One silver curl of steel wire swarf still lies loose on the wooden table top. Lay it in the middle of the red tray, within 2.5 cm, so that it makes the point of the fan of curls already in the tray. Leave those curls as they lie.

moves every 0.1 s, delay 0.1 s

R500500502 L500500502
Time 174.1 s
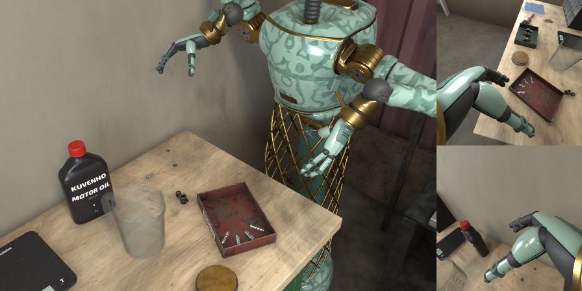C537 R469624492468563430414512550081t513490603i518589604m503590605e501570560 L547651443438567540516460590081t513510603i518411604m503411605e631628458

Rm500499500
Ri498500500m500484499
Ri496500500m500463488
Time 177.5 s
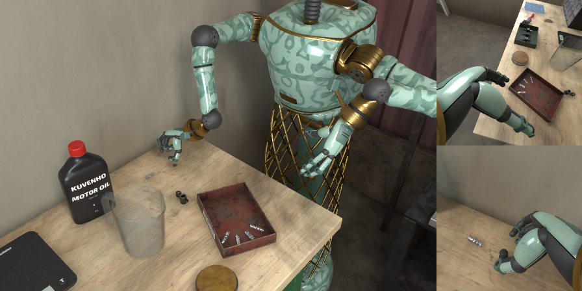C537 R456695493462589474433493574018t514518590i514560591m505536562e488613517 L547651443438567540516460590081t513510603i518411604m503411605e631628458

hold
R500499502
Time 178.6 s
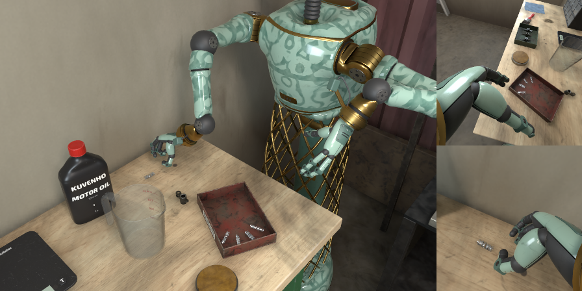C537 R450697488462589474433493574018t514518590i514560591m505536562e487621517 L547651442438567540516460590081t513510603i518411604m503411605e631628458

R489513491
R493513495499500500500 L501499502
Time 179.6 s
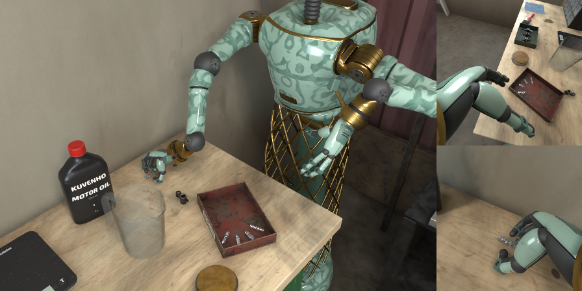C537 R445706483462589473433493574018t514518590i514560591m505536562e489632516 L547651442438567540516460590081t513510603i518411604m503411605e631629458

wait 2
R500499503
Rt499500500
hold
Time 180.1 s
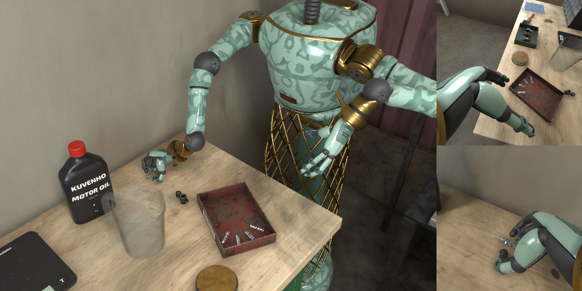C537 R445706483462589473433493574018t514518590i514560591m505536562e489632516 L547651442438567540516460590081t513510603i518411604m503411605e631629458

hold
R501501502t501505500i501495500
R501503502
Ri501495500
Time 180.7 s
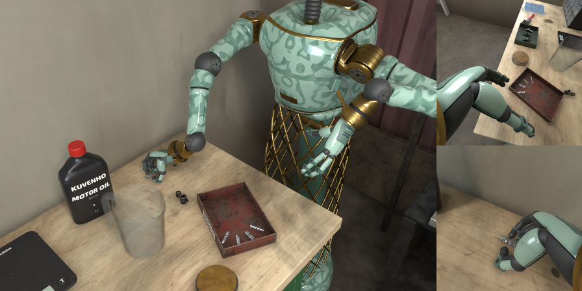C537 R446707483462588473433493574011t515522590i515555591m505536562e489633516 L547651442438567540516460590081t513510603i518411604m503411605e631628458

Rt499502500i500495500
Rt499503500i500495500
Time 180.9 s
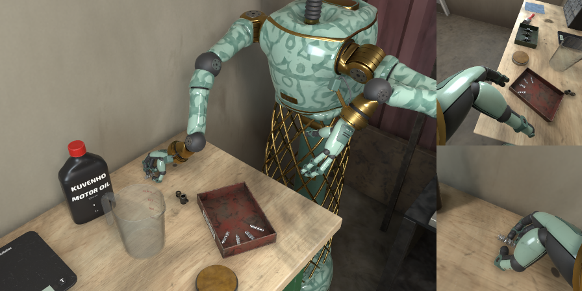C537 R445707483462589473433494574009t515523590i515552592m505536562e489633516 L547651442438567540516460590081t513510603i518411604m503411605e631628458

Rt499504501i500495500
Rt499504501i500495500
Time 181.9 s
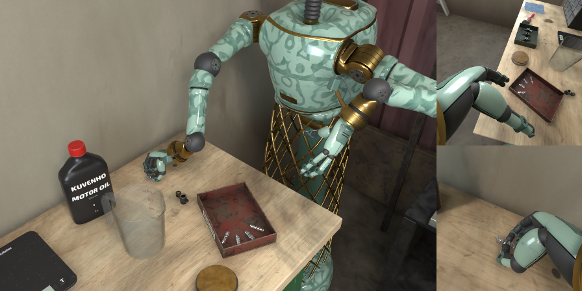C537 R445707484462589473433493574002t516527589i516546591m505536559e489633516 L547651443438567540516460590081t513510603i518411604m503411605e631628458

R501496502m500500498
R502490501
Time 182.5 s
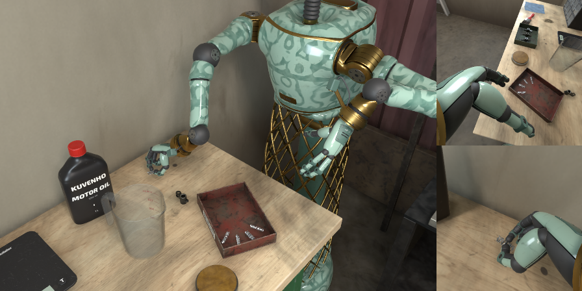C537 R451697479464589471429493570002t515527590i516546592m505537556e490622515 L547651442438567540516460590081t513510603i518411604m503411605e631629458

R530482481500484500500
R528487482500483500500 L500500502
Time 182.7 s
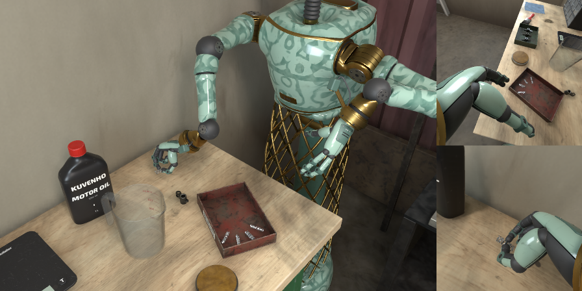C537 R458693475467589467421493560002t515527590i516546592m505537556e492617514 L547651442438567540516460590081t513510603i518411604m503411605e631629458

R525492483500484500500
R524495484500484500500
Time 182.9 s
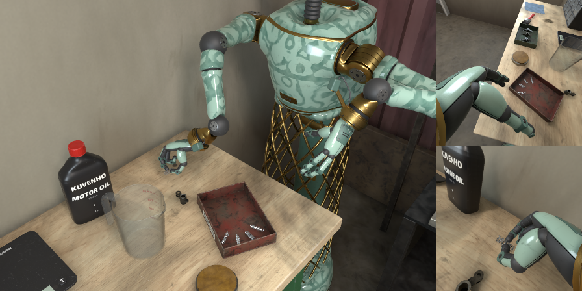C537 R464691470471589464414493550002t515527590i516546592m505537556e495615513 L547651442438567540516460590081t513510603i518411604m503411605e631628458

R524496485500483500500e505497498
R523497485500483500500e503499499
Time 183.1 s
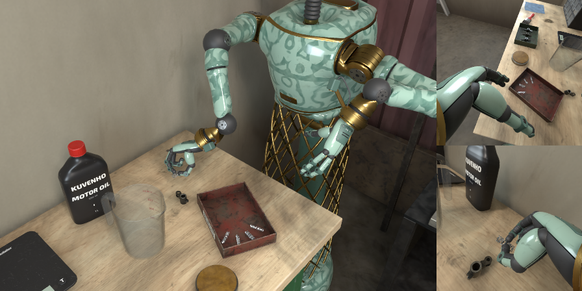C537 R470690466476589460408492538002t515527590i516546592m505537556e496614512 L547651442438567540516460590081t513510603i518411604m503411605e631628458

R522498485499483499500e502500499
R523499485499483499500e500504499
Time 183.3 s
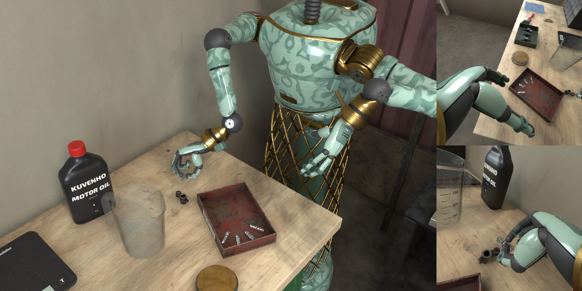C537 R475690462482589457404493526002t515527590i516546592m505537556e496613512 L547651442438567540516460590081t513510603i518411604m503411605e631628458

R523500485500484500500e501505499
R523501485500484500500e503507497
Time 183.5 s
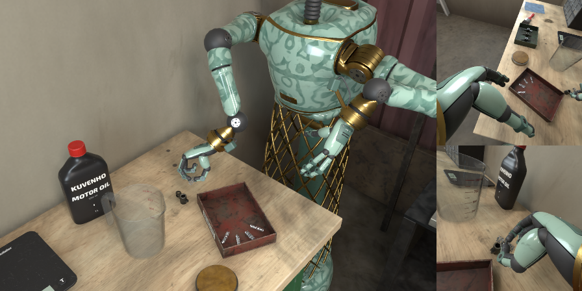C537 R480690458488589456401493513002t515527590i516546592m505537556e497614512 L547651442438567540516460590081t513510603i518411604m503411605e631628458

R524502484500483500500e501509498
R524504484499483500500e501511498
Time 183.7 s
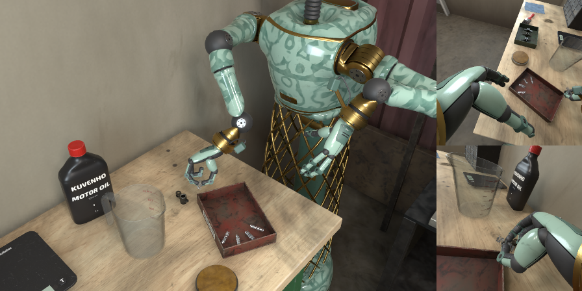C537 R486690454493589455400493500002t515527590i516546592m505537556e497616511 L547651442438567540516460590081t513510603i518411604m503411605e631628458

R525506483499483499500e501514498
R526508482500483499500e502519497
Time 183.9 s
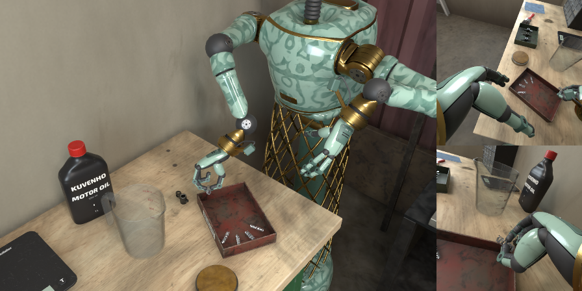C537 R492691450500589454401493487002t515527590i516546592m505537556e497618511 L547651442438567540516460590081t513510603i518411604m503411605e631628458

R526511482500485500500e505523496
R525514483499487500500t501504499i501496498e507528497
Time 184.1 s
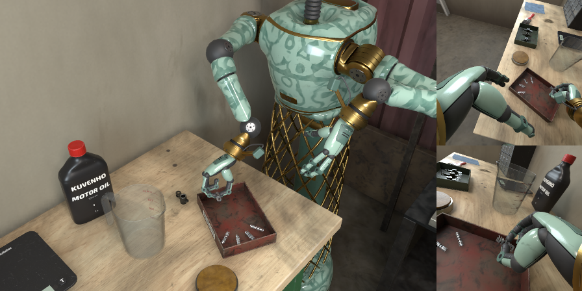C537 R498694446505589455403493476002t515527590i516546592m505537556e498623510 L547651442438567540516460590081t513510603i518411604m503411605e631628458

R521516486499490500500m500500499e507531499
R516517490499494500500t501505498i501495497m500500498e509531500
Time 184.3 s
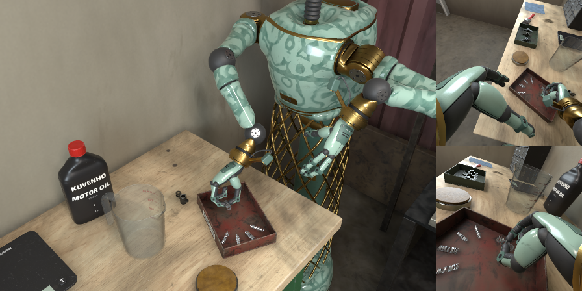C537 R503698442509589455406493468002t515527590i516545592m505537556e500629510 L547651442438567540516460590081t513510603i518411604m503411605e631628458

R511518495500497500500t501506498i501494497e510528501
R506516498t501505498i501495497m500500498
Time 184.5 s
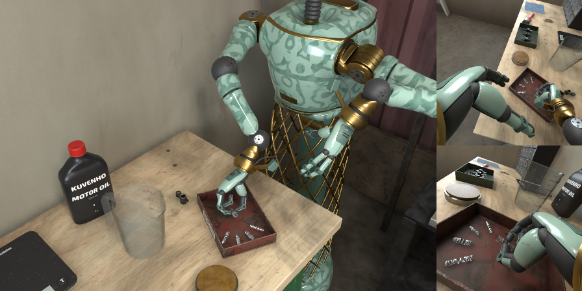C537 R506702440510589455406493465002t516527590i516545592m505537554e501635510 L547651442438567540516460590081t513510603i518411604m503411605e631628458

R503511500t500503499i500497498m500500499
R501507502m500500501
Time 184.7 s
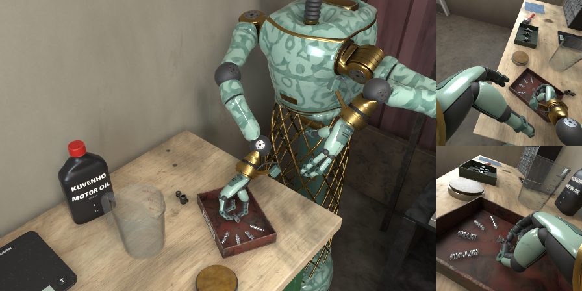C537 R506705439510589455407493465002t516527590i516545592m505537553e503638510 L547651442438567540516460590081t513510603i518411604m503411605e631628458

R500503502
R500501502m500500502
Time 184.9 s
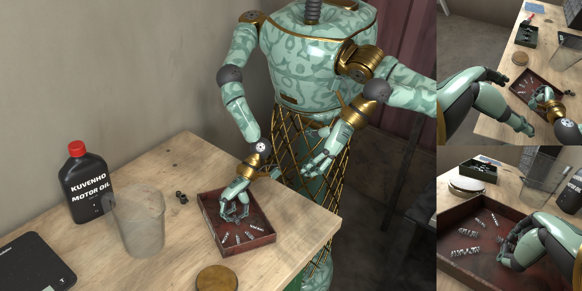C537 R506705439510589455406493465002t516527590i516546592m505537554e504639510 L547651442438567540516460590081t513510603i518411604m503411605e631628458

hold
hold
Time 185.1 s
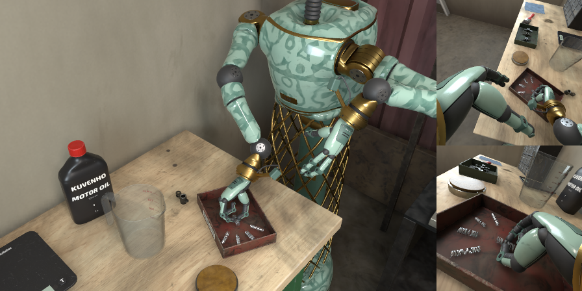C537 R506706439510589455406493465002t516527590i516546592m505537555e504639510 L547651442438567540516460590081t513510603i518411604m503411605e631628458

R500500502t500501499i500498499
R500501502t500501500i500499500m500500499
Rt500498500i500502500
Rt500497500i500503500
Rt500495501i500505500
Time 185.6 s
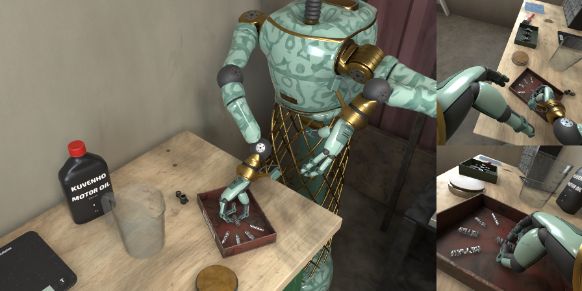C537 R506706439510589455406493465004t516526590i516547592m505537554e504639510 L547651442438567540516460590081t513510603i518411604m503411605e631628458

Rt499492500i498511500m500500502e500505503
R500496503t498484501i498517500m500500505
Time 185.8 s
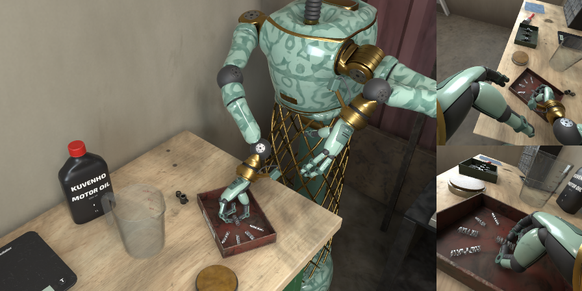C537 R506706439510589455407493465010t516522590i515552592m505537555e504640510 L547651442438567540516460590081t513510603i518411604m503411605e631628458

R500492503t496481500i498516499m500500505
R499485503t498489499m500500505
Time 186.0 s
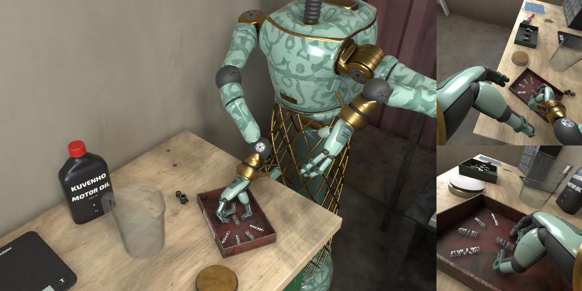C537 R507704439510589455406493465027t514511591i514563592m505537558e503639510 L547651442438567540516460590081t513510603i518411604m503411605e631628458

R498479504t499499499
R497473507t500504499m500500502
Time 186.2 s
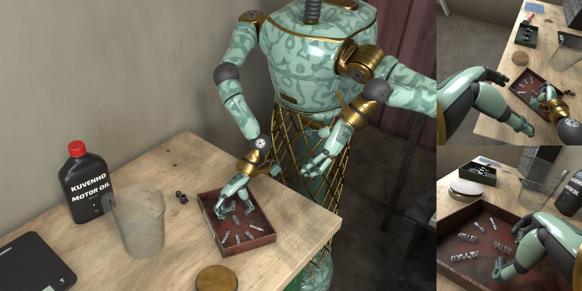C537 R506700440510589455406493465032t513508591i513567591m505537561e500635510 L547651442438567540516460590081t513510603i518411604m503411605e631628458

R494467510e482479505
R490463515m500500501e478472509
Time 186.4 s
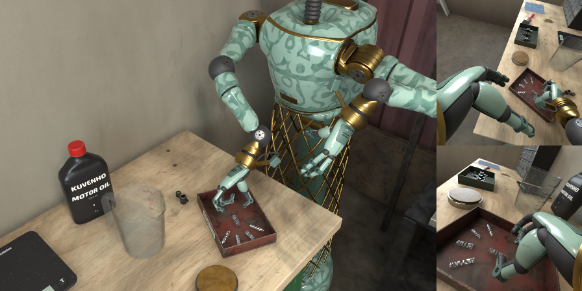C537 R505693442510589455407493465029t513511591i513568591m505537561e496630512 L547651442438567540516460590081t513510603i518411604m503411605e631628458

R487461520e478466511 Le499499499
R486465522
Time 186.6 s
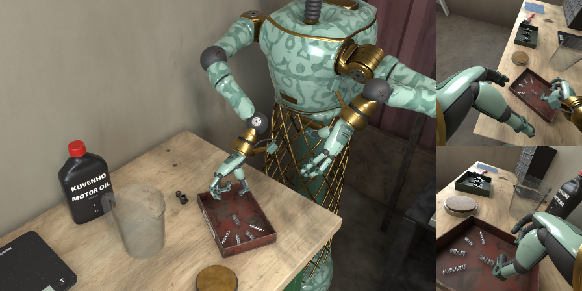C537 R502684446510589455407493465029t513511590i513568591m505537562e490622514 L547651442438567541516460590081t513510603i518411604m503411605e631628458

R486472521
R489482517
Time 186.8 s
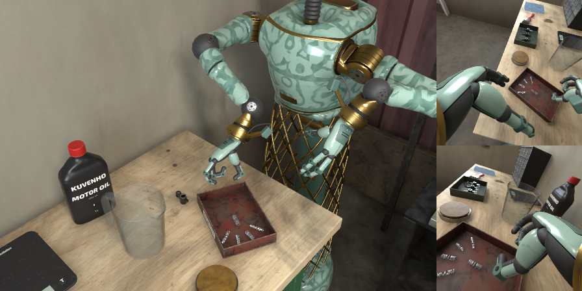C537 R499677450510589455407493465029t513511590i513568591m505537562e486616518 L547651443438567541516460590081t513510603i518411604m503411605e631628458

R493490511
R497496506
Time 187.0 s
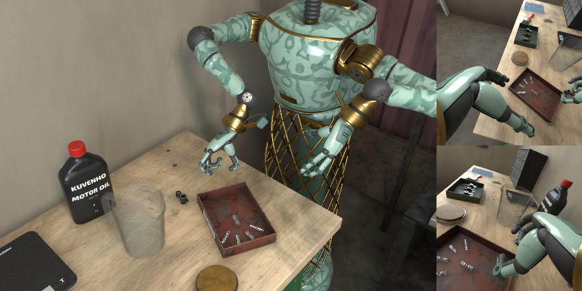C537 R497675452510589455407493465029t513511590i513568591m505537562e484614520 L547651443438567540516460590081t513510603i518411604m503411605e631628458

R499499503
hold
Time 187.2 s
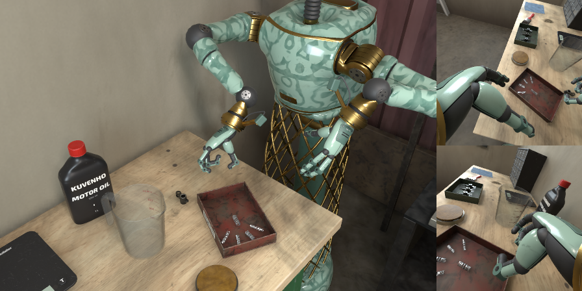C537 R497675453510589455407493465029t513511590i513568591m505537562e484614520 L547651442438567540516460590081t513510603i518411604m503411605e631628458

hold
hold
hold
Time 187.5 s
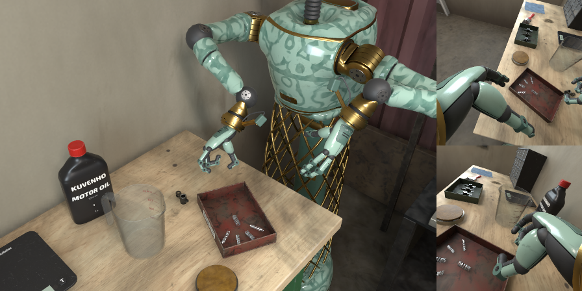C537 R497675453510589455406493465029t513511590i513568591m505537562e484614521 L547651442438567540516460590081t513510603i518411604m503411605e631628458

R499500501
hold
hold
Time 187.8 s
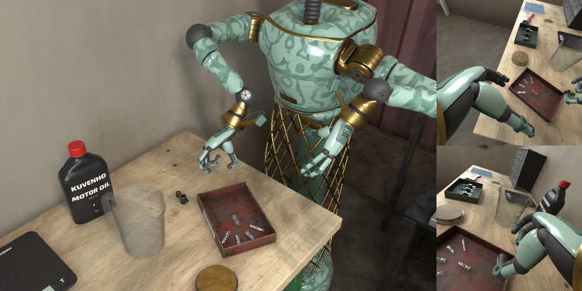C537 R497675453510589455406493465029t513511590i513568591m505537562e484614520 L547651442438567540516460590081t513510603i518411604m503411605e631628458

hold
hold
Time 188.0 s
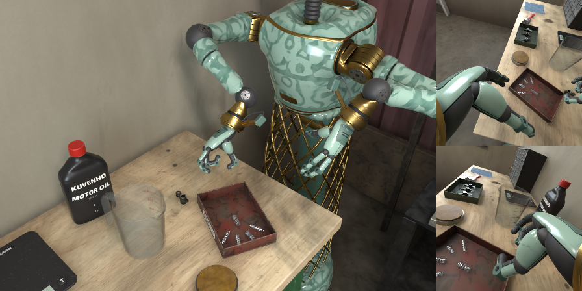C537 R497675452510589455406493465029t513511590i513568591m505537562e484614520 L547651442438567540516460590081t513510603i518411604m503411605e631628458

hold
hold
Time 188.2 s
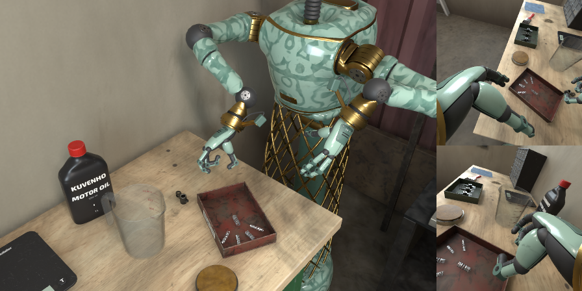C537 R497675452510589455406493465029t513511590i513568591m505537562e484614520 L547651442438567540516460590081t513510603i518411604m503411605e631628458

hold
hold
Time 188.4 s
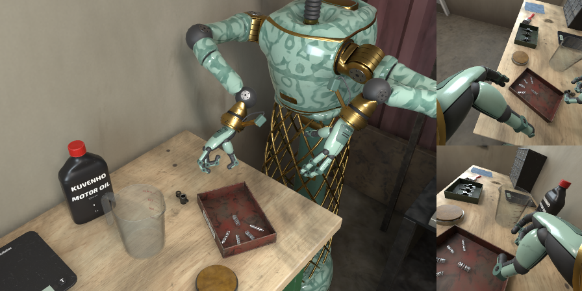C537 R497675452510589455406493465029t513511590i513568591m505537562e484614520 L547651442438567540516460590081t513510603i518411604m503411605e631628458

hold
hold
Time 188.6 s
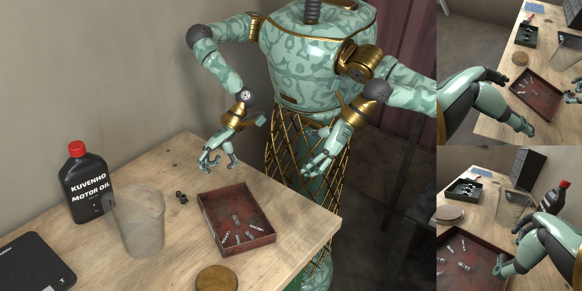C537 R497675452510589455406493465029t513511590i513568591m505537562e484614520 L547651442438567540516460590081t513510603i518411604m503411605e631628458

done
